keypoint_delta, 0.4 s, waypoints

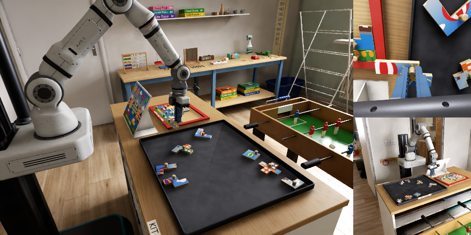R -17 453 947, -10 99 -6, 52 0 -85, 10. Base. Camera 536, -2 42 91, 100 5 0

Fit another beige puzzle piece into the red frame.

R513500575510500474516500509
